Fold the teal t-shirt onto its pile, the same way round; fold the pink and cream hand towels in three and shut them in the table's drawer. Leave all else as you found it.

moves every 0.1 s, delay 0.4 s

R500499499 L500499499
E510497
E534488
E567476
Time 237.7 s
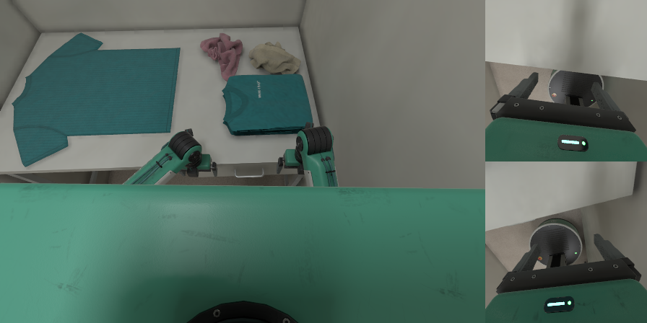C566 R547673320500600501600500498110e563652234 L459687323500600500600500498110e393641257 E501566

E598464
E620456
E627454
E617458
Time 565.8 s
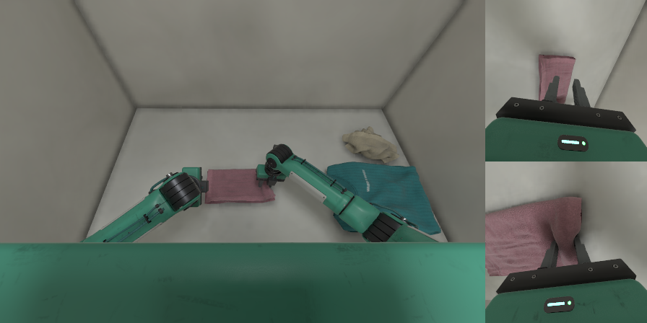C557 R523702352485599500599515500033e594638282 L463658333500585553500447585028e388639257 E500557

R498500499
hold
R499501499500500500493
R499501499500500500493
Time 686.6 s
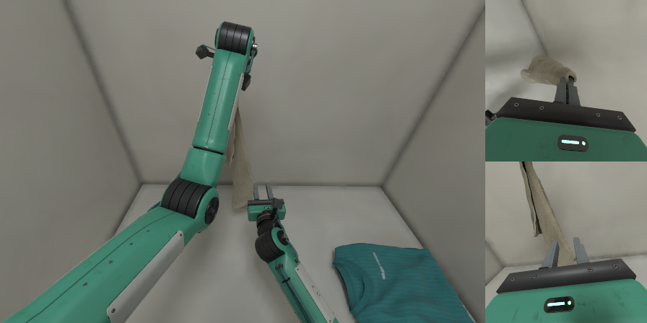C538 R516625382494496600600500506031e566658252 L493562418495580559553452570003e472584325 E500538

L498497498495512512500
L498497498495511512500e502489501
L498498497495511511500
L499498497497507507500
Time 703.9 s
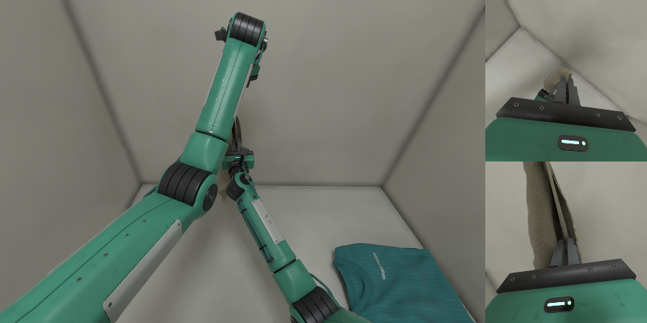C538 R494604422493483598600501508008e541640289 L492561417481585549588492547003e472576326 E500538

hold
hold
hold
hold
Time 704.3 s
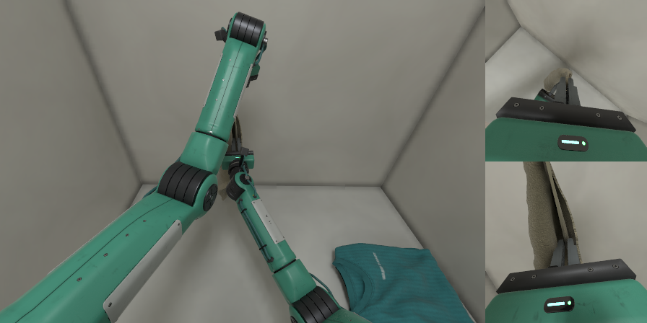C538 R494604422493483598600501508008e541640289 L492561417481585549588492547003e472576326 E500538

hold
hold
hold
hold
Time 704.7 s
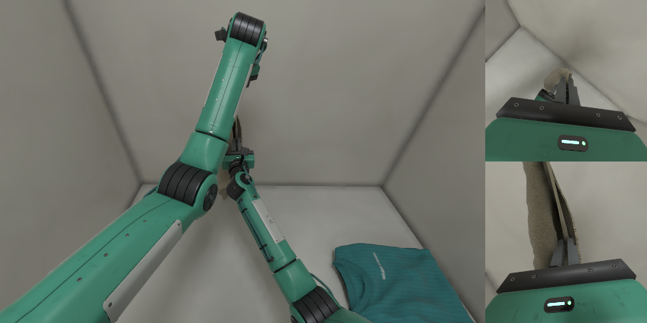C538 R494604422493483598600501508008e541640289 L492561417481585549588492547003e472576326 E500538

hold
hold
hold
hold
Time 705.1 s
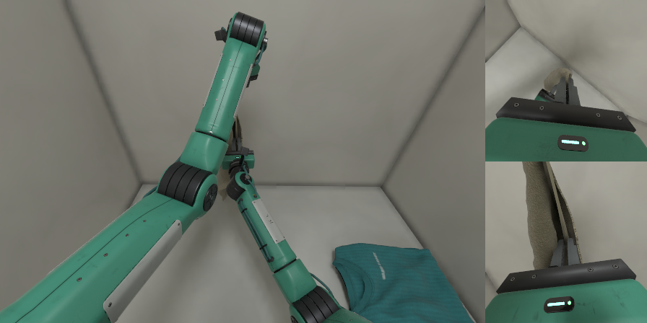C538 R494604422493483598600501508008e541640289 L492561417481585549588492547003e472576326 E500538

hold
hold
hold
hold
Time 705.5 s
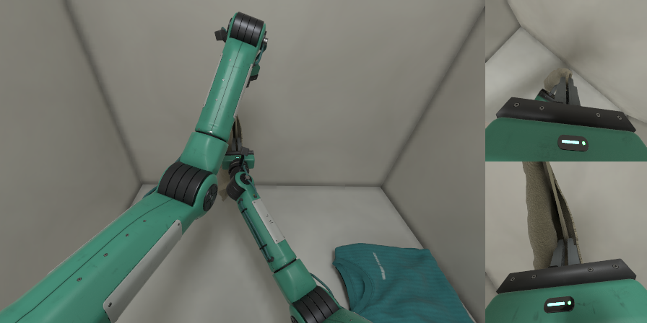C538 R494604422493483598600501508008e541640289 L492561417481585549588492547003e472576326 E500538

hold
hold
hold
hold
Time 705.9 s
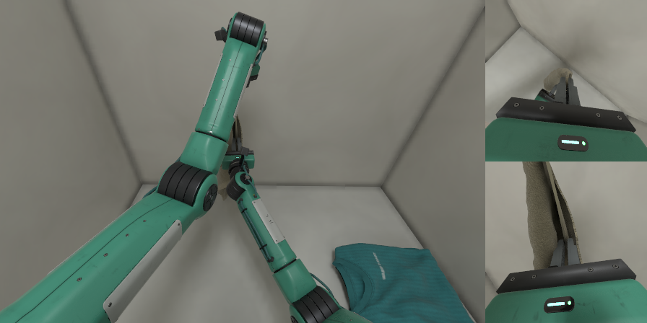C538 R494604422493483598600501508008e541640289 L492561417481585549588492547003e472576326 E500538

hold
hold
hold
hold
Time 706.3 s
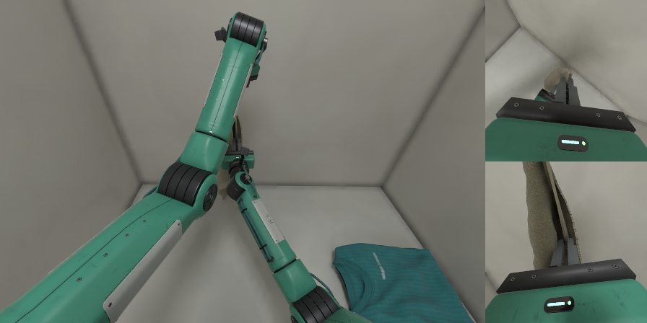C538 R494604422493483598600501508008e541640289 L492561417481585549588492547003e472576326 E500538

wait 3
R501499498501500500506
R502500498501500500512
R503501499
R503501499500500500506
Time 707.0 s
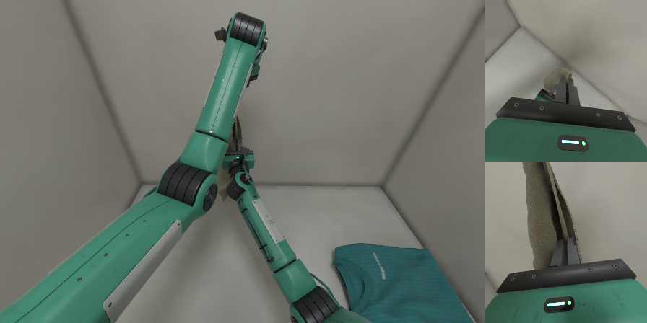C538 R494604422493483598600501508008e541640289 L492561417481585549588492547003e472576326 E500538

R503502499
R502503499
R501504499
R501504499
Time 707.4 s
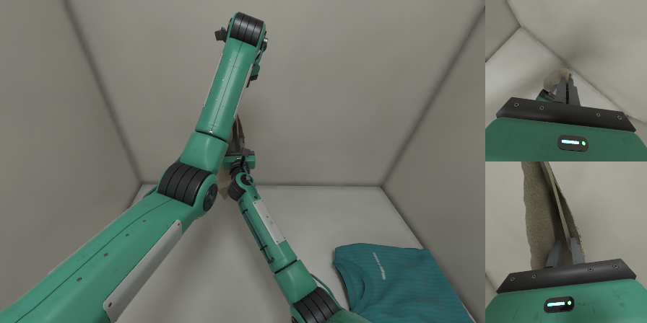C538 R495605422493482598600501508025e541640289 L492561417481585549588492547003e472576326 E500538

R501504498501499500500
R501505498
R501507499501500500500
R500508499502499500500
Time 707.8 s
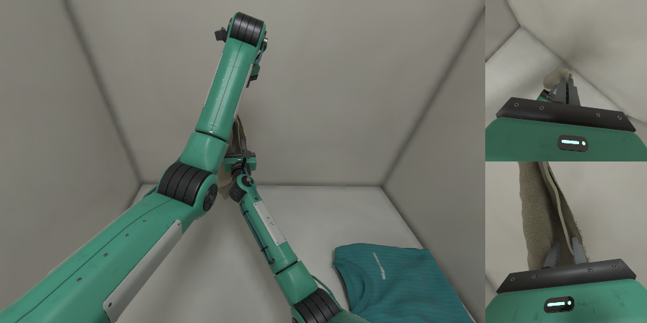C538 R496607423493483598600501508026e542641288 L492561417481585549588492547003e472576326 E500538

R500509499
R501509499
R500510499501500500500
R500511499501499500500
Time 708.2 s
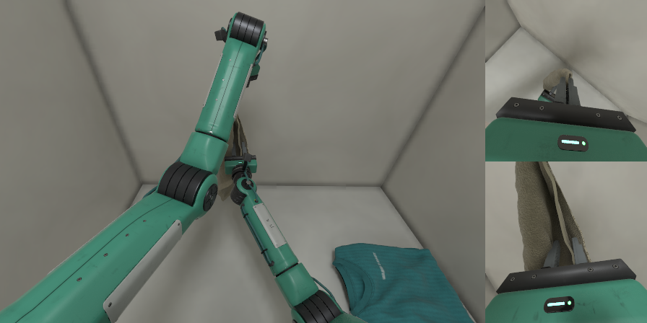C538 R496610423492481598600501508026e542642288 L492561417481585549588492547003e472576326 E500538

R500511499501499500500
R501512499
R500513499501500500500
R500513499502499500500
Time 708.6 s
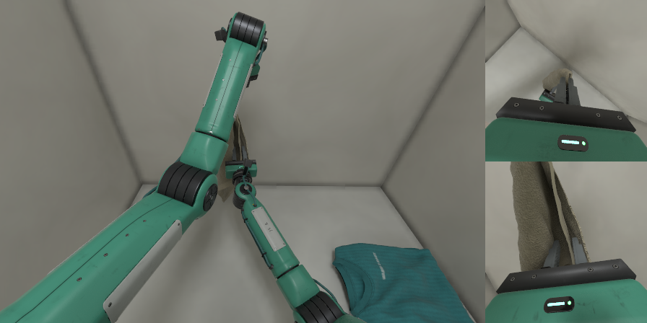C538 R496615423491479597600500509026e543642287 L492561417481585549588492547003e472576326 E500538

R500508499
hold
hold
hold
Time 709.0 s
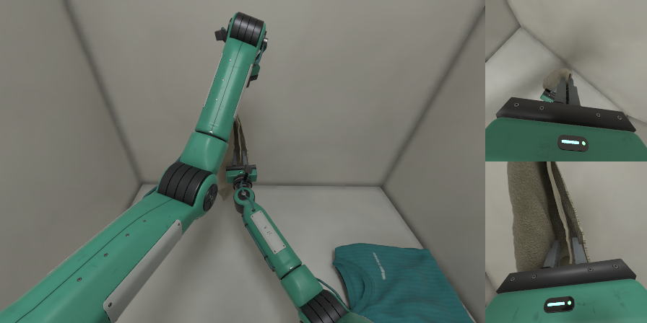C538 R496621423490478597599500510026e546642288 L492561417481585549588492547003e472576326 E500538

hold
hold
R500499499
hold
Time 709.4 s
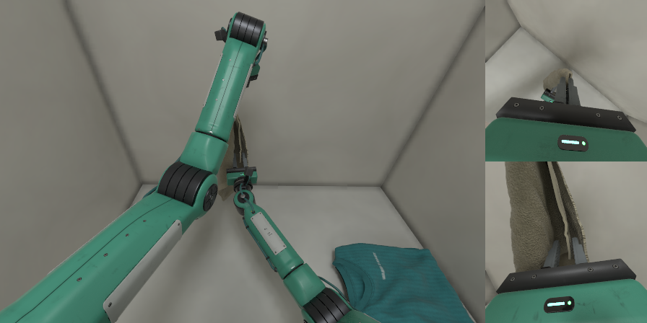C538 R496622423489477597599500511026e548642289 L492561417481585549588492547003e472576326 E500538

hold
hold
hold
hold
hold
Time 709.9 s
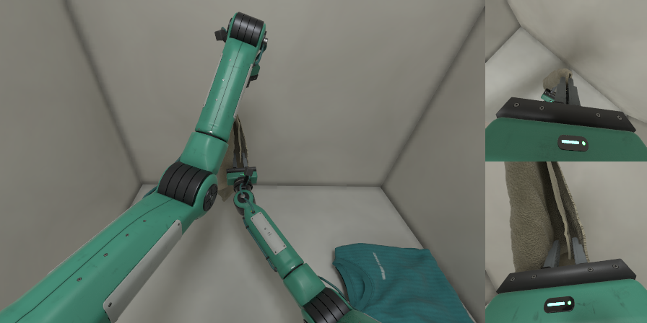C538 R496623423489477597599500511026e548642289 L492561417481585549588492547003e472576326 E500538

hold
hold
hold
hold
hold
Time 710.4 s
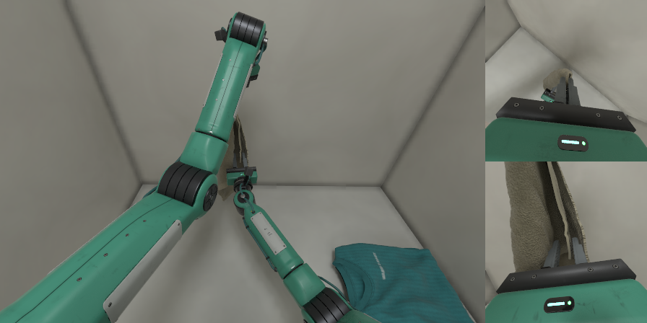C538 R496623423489477597599500511026e548642289 L492561417481585549588492547003e472576326 E500538

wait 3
R500499499500500500493
R501499500500500500490
hold
hold
R500498499500500500496
hold
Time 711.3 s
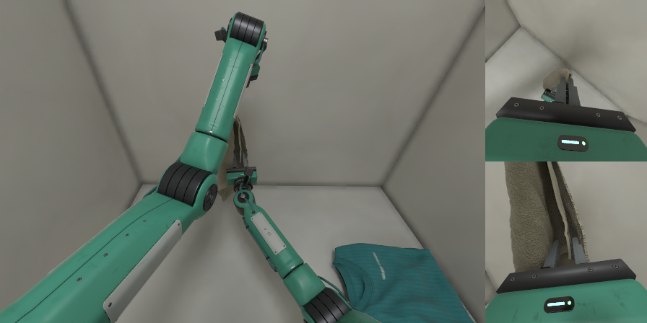C538 R496623424489477597599500511019e548642289 L492561417481585549588492547003e472576326 E500538

hold
hold
R501499498500500500497
hold
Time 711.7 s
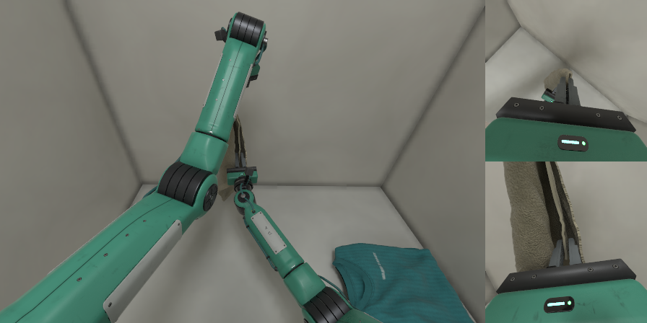C538 R497623424489477597599500511012e549642289 L492561417481585549588492547003e472576326 E500538

hold
R500498499500500500497
hold
R500498499500500500504
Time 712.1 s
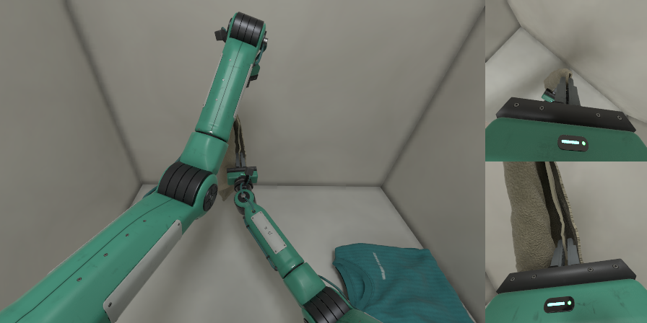C538 R497623424489477597599500511007e549642289 L492561417481585549588492547003e472576326 E500538

R500499498500500500495
hold
hold
R500498499
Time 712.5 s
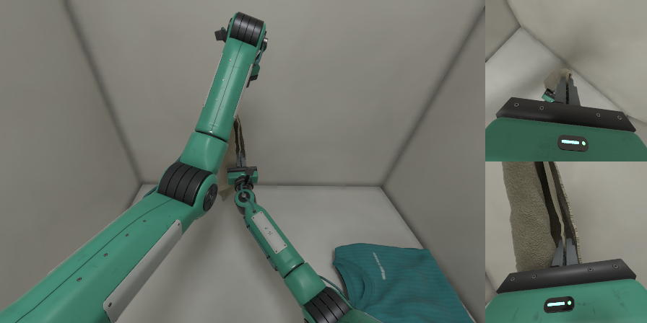C538 R497623424489478597599500511004e549642289 L492561417481585549588492547003e472576326 E500538

hold
hold
hold
hold
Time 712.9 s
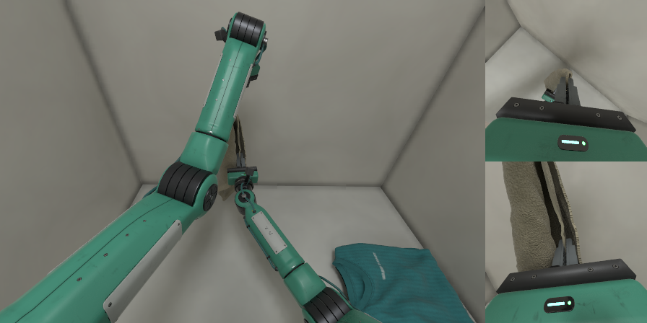C538 R497623424489478597599500511003e549642289 L492561417481585549588492547003e472576326 E500538

hold
hold
hold
hold
hold
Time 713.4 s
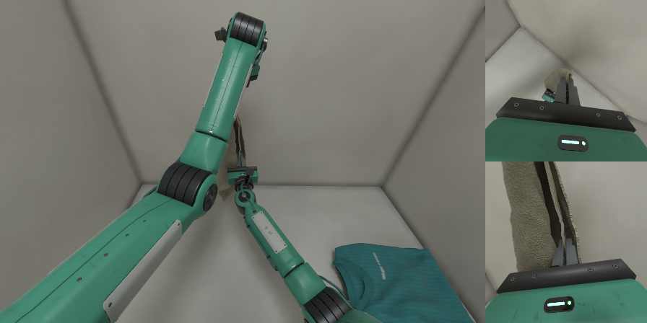C538 R497623424489478597599500511003e549642289 L492561417481585549588492547003e472576326 E500538

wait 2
R501496486499500499500
R501494473498499498500
R502493468498499498500
R504491470498499499500
R505491473498500499500
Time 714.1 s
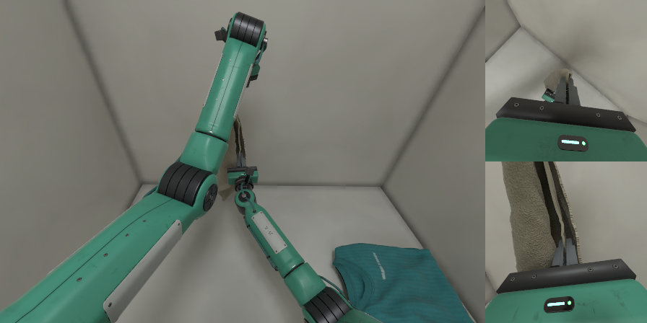C538 R497623424489478597599500511003e549642289 L492561417481585549588492547003e472576326 E500538

R505492475498500498500 L500500500501500500500
R506492477498499497500 L499500500505498497500
R506491479498499498500 L498500499510496494500
R506491482498499498500 L498500498513494493500
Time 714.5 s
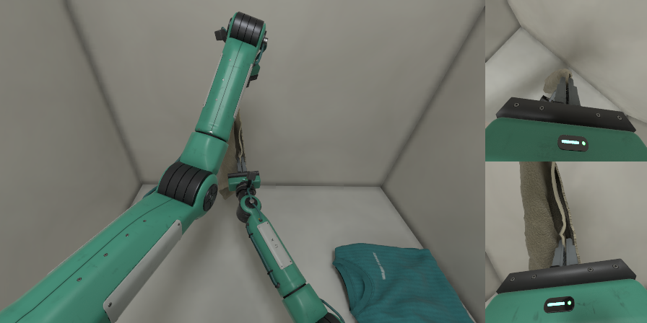C538 R498620413488481597599499512003e546649277 L492561417481585549588492547003e472576326 E500538

R506491485498499498500 L497500499513493493500
R508490490498499498500 L497500500512493493500
R508490494498499498500 L497501500512493493500
R509491497497498496500 L497501500512493492500
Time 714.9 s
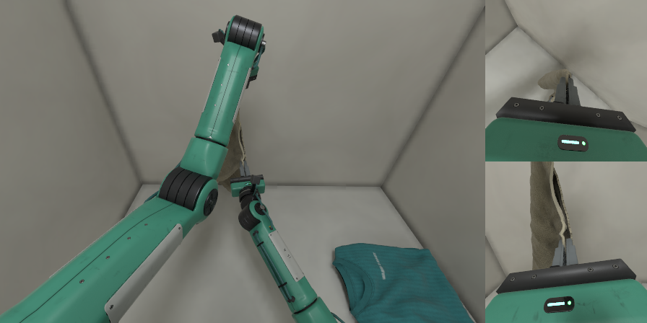C538 R501617403486485598599496513003e553652271 L491561417484582555586485549003e472580325 E500538

R510491499496497494500 L496501499512492492500
R512489500496497493500 L496501499511492492500
R514490500495497492500e538483523 L497501499511492492500
R516489500495497492500e539481522 L496500500511493492500e497516494
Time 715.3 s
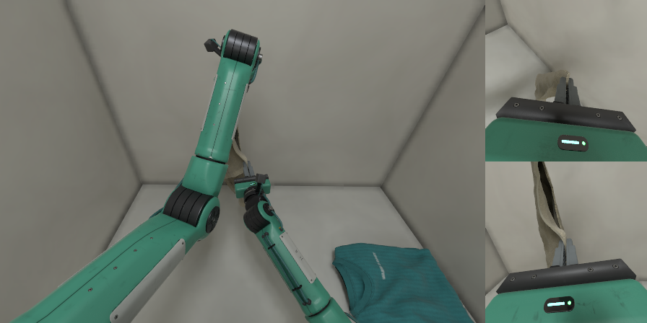C538 R504613399485489598599494515003e562652272 L490562418485572568578466553003e472590322 E500538

R517489501496497493500e536480519 L496501500511493492500e490516496
R517488501496497493500e533479518 L495502499511493491500e486516497
R518487502496497493500 L495501499512493491500e491516495
R517488502496497492500 L495501500512493491500e497515493
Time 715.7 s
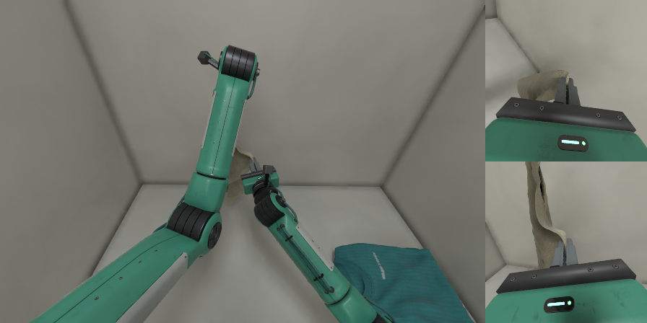C538 R509610399480497598597485519003e577647280 L489563418485562577566448554003e473599319 E500538

R517488501496497493500 L496501500511493491500e499514492
R515488502495498493500 L496501499511494491500e493513495
R513487502495498493500 L495501499511494491500e486513497
R509487502496497492500 L494501500512494491500e489513496
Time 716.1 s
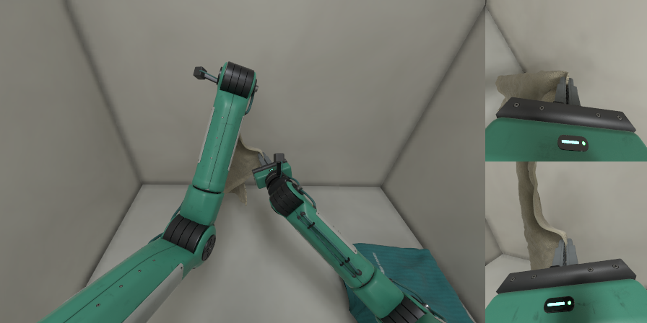C538 R517605399476506597594476525003e592639287 L487564419484550585553431550003e469606316 E500538

R507488502496497492500 L493502500512494491500
R505488502496496492500 L495502499512495491500
R504486503497495492500 L496501499512496491500e491512494
R504486503498495492500 L495502500512496490500e484511497
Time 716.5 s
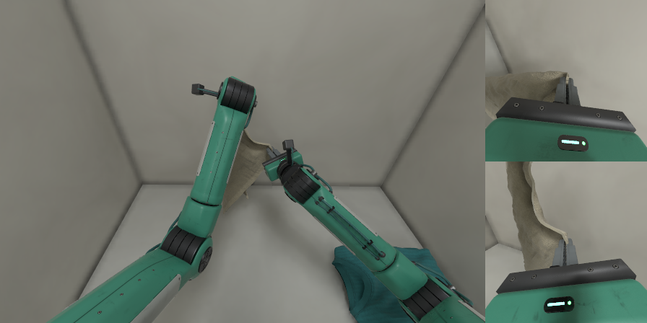C538 R524600401474515595590469530003e603629293 L486565419481538591538418542003e466613314 E500538

R502488503498495491500 L493502500512496490500e487511496
R501487504498495491500 L493502500513497491500
R502486504497495491500 L493501500513497491500
R503486503497495492500 L494502499513498491500
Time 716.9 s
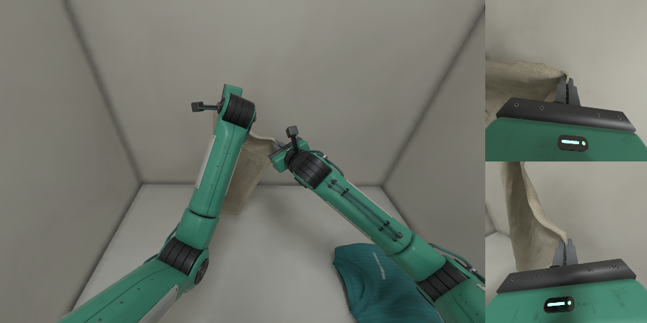C538 R527595402471524593584460537003e610618298 L484566420479525595522407529003e464619310 E500538

R502487504498495492500 L494502499514499492500
R501487505498495491500 L493503499514500492500
R500486505498495491500 L493503500514501492500
R500486505497495491500 L492503500514502493500
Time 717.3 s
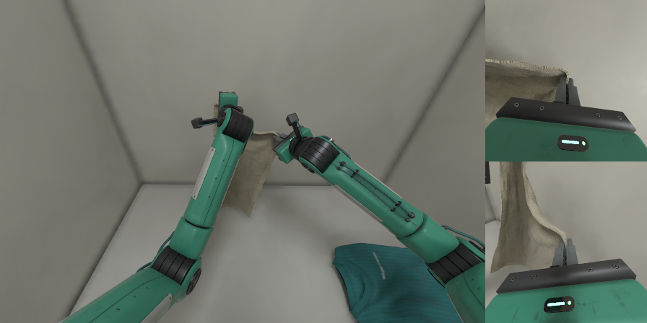C538 R529590404468531590575451544003e615608303 L482567420476510597507401512003e460624307 E500538

R500486505497495492500 L492504500514503493500
R500486505498495492500 L492503499514504494500
R499487504498495492500 L493503499513505495500
R499491502499497495500 L495501499508504497500
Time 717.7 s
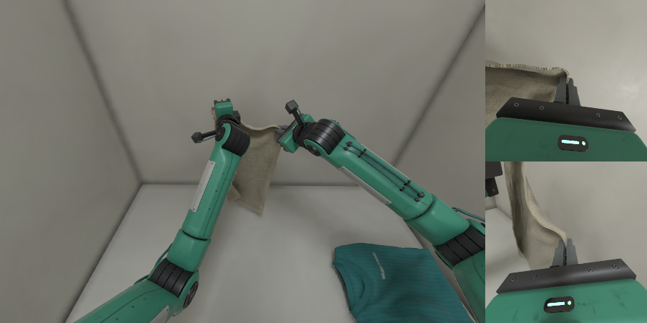C538 R530585407466537586566444550003e616599307 L480568421476496597496400495003e458630302 E500538

hold
R499499499
L499498498
hold
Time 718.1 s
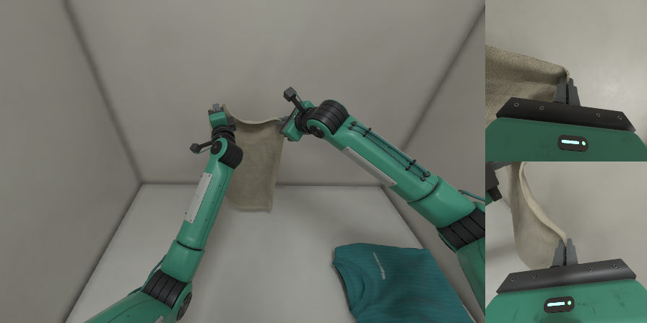C538 R531579410465546582554438558003e616590311 L477570421481476595485405473003e454635298 E500538

hold
hold
R497499499
hold
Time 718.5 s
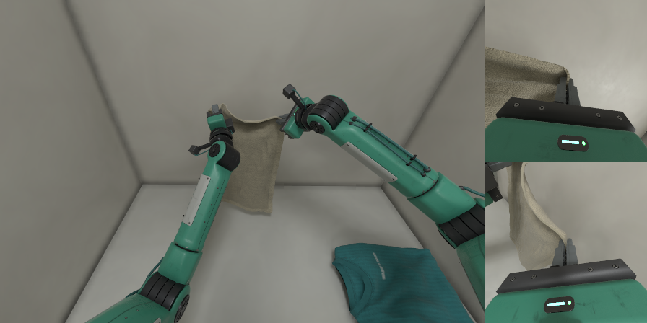C538 R530578410465547581553438558003e616589312 L477571421482474595484406471003e453635297 E500538

R498499498
R499499498
hold
hold
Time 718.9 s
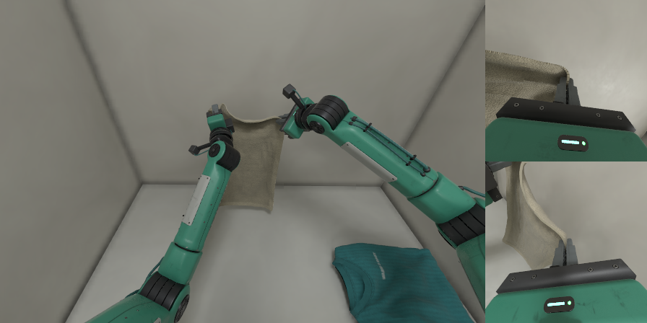C538 R530578410465546581553438558003e616589312 L477571421482474595484406471003e453635297 E500538

hold
hold
hold
hold
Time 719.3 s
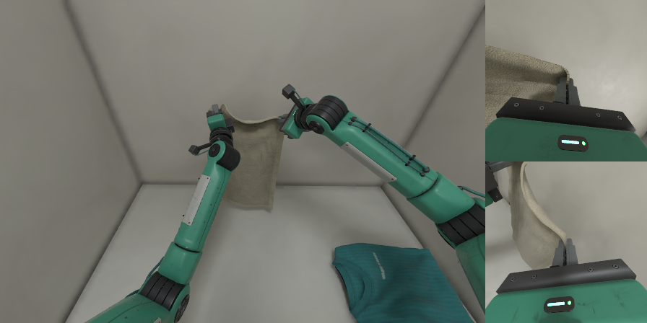C538 R530578410465546581553438558003e616589312 L477571421482474595484406471003e453635297 E500538

hold
hold
hold
hold
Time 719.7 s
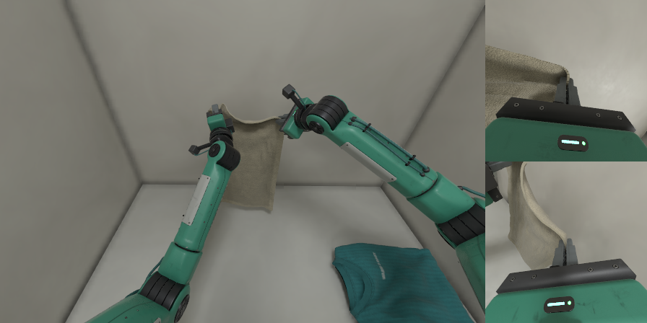C538 R530578410465546581553438558003e616589312 L477571421482474595484406471003e453635297 E500538

hold
hold
hold
hold
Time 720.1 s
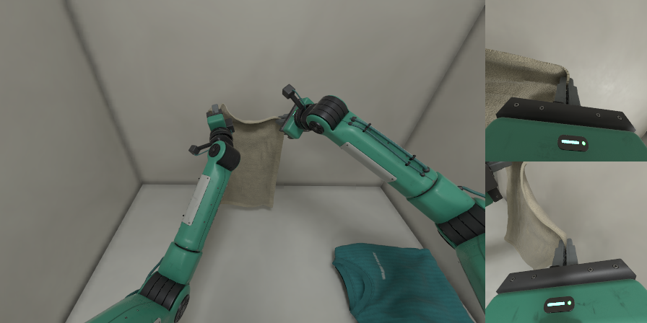C538 R530578410465546581553438558003e616589312 L477571421482474595484406471003e453635297 E500538

hold
hold
hold
hold
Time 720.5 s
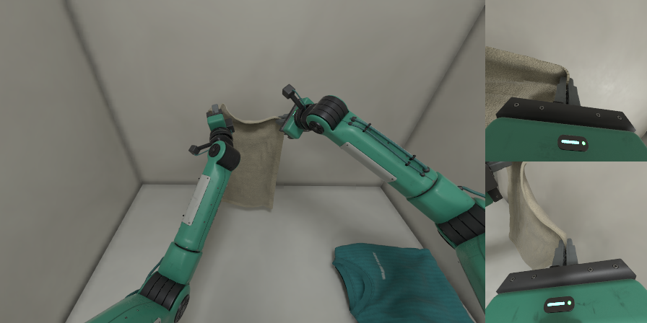C538 R530578410465546581553438558003e616589312 L477571421482474595484406471003e453635297 E500538

hold
hold
hold
hold
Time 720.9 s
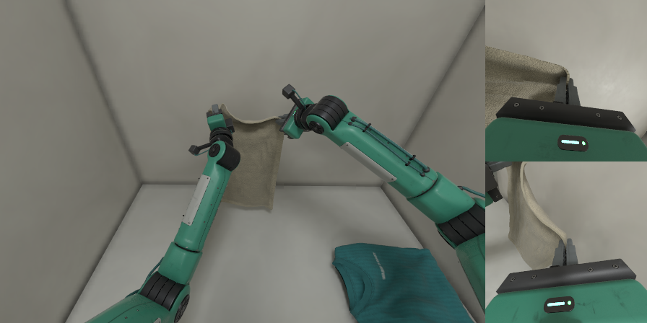C538 R530578410465546581553438558003e616589312 L477571421482474595484406471003e453635297 E500538

hold
hold
hold
hold
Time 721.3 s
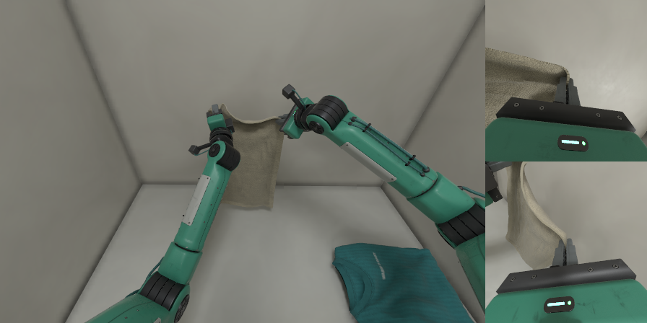C538 R530578410465546581553438558003e616589312 L477571421482474595484406471003e453635297 E500538

hold
hold
hold
hold
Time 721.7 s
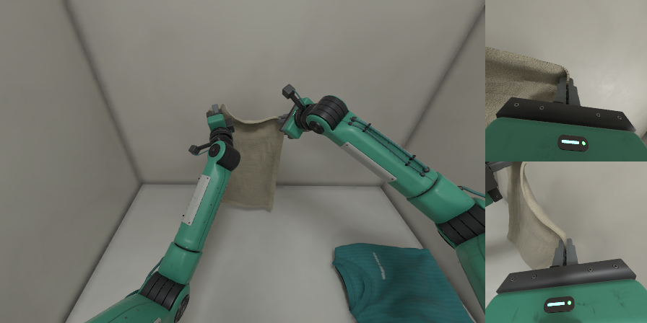C538 R530578410465546581553438558003e616589312 L477571421482474595484406471003e453635297 E500538

hold
hold
hold
hold
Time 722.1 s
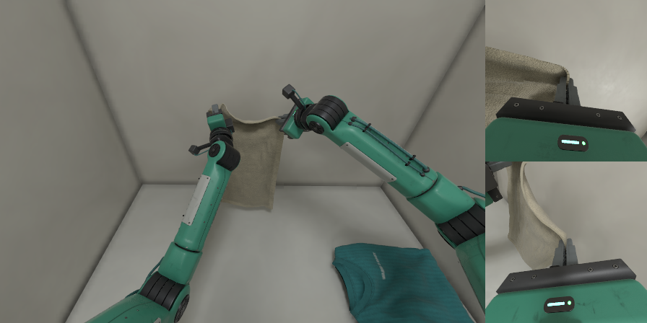C538 R530578410465546581553438558003e616589312 L477571421482474595484406471003e453635297 E500538

hold
hold
L499498498
L501494498500501500500
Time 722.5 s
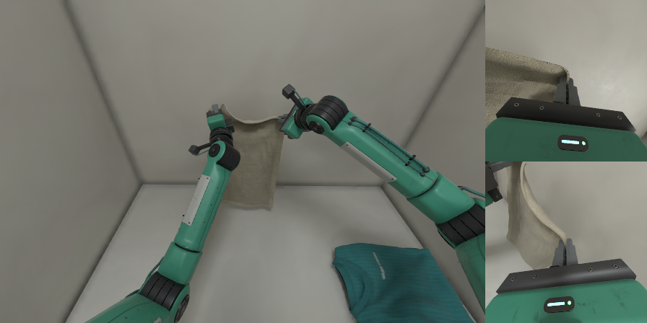C538 R530578410465546581553438558003e616589312 L477571421482474595484406471003e453635297 E500538

L505489498500502500500e494494508
L508485497500504499500e488491512
L510481497500506499500e485489514
L514477496500507500500e483487517
L518474494500509500500e479484520
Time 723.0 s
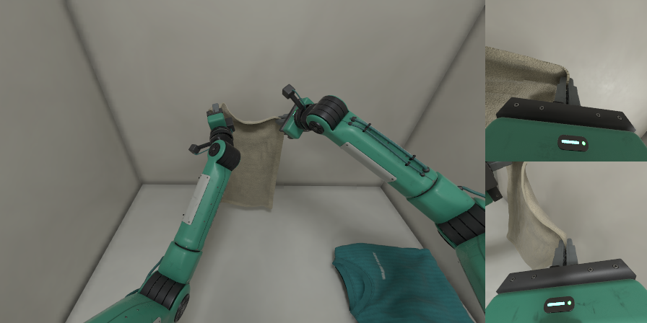C538 R530578410465546581553438558003e616589312 L477569421483475595483406472003e453635298 E500538

L523472492500512500500e474480522
L526472490500514500500e468475524
L528475489500517500500e461470525
L529482488499520501500e468477517
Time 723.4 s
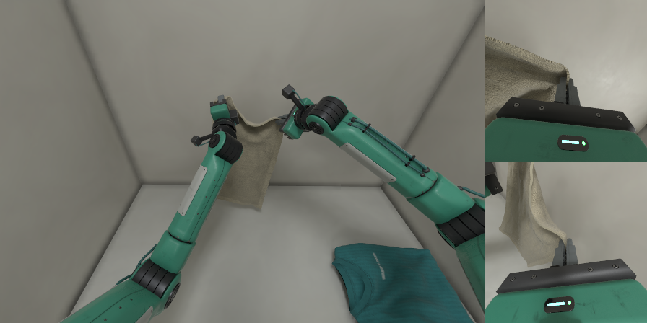C538 R530579410465546581553438558003e616589312 L484561420491475596480406474003e447631303 E500538

L525491488499521501500e473484510
L519497490500518500500e462477511
L510500493500512500500e451463515
L503503496499509500500e449454515
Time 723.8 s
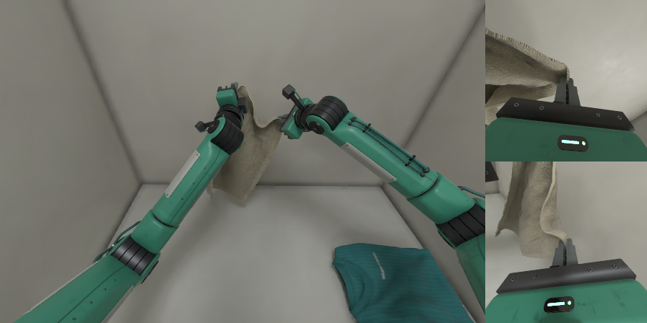C538 R530578410465546581553438558003e616589312 L496551416513475596476405479003e434621313 E500538

L501507497499511500500e448450511
L498514497500514500500e450451505
L493518499499513501500e457455501
L487519501499511501500e465461498
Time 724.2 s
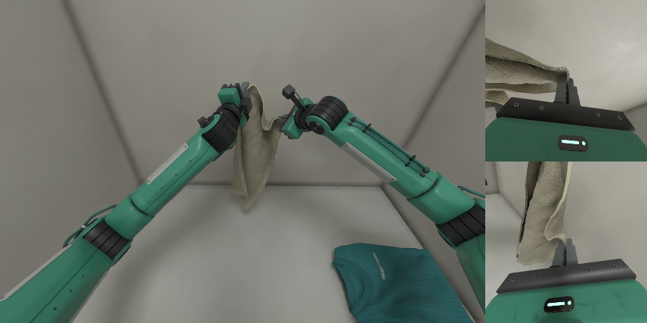C538 R530579410465546581553438558003e616589312 L503550413534476591472405486003e418611318 E500538

L483519502499509500500e471469495
L480519502499507500500e477477494
L478518503499505501500e481484493
L476518503500504501500e484489493
